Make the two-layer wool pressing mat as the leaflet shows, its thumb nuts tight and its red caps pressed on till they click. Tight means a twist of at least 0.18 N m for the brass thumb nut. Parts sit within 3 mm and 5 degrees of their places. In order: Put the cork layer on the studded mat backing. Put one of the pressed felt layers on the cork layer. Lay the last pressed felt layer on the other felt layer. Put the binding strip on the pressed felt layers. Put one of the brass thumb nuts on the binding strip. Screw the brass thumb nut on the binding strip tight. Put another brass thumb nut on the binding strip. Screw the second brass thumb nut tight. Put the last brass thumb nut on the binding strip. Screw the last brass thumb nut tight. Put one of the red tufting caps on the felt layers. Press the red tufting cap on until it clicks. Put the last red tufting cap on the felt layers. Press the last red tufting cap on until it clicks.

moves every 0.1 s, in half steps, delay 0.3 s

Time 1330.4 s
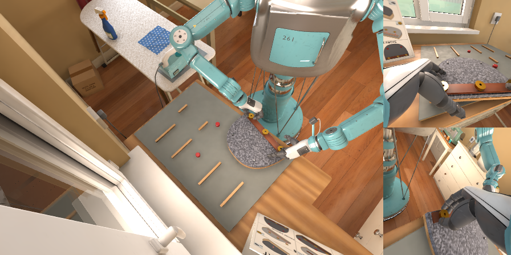C561 R542743394499600500594501466018t513530624i523563625m506564624e472670446 L567745354452571552570495572071t515513623i515396624m506457574e667692381

R499500498499608498500
R501500497499614498500
R501500497498616501500
R501500497498616501500t505517495i498489497
R499500498500598500500
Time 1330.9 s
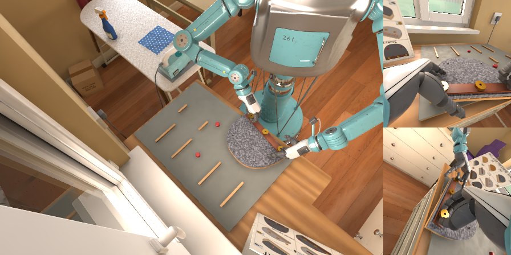C561 R543743394500600501537501407018t514530624i524563625m506564625e475688459 L567745354452571551570495572071t515513623i515396624m506457574e667692381

R499500498500570500500
R499500498501552502500
R499500498501546502500
R504498494498544501500t502516495i499490496m500495498e579550510
R504498494498544501500t501507498i499495498m500498499e640582558
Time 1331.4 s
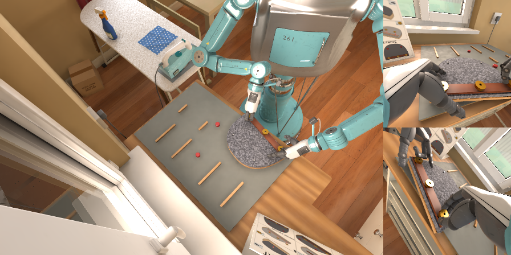C561 R543743394501600500451500413019t516530624i523564626m506563624e493707455 L567745354452571552570495572071t515513623i515396624m506457574e667692381

R499500498500544500500t501500500i500501500m500501500e663576569
R496502502503520501500t502499500i500503501e605540549
R497502499501486502500t501499500i500502501m500501500
R497502499499444503500t501498500i500502500m500501500
R499502498498410501500t500496500i500504500m500504500 Lm500499506
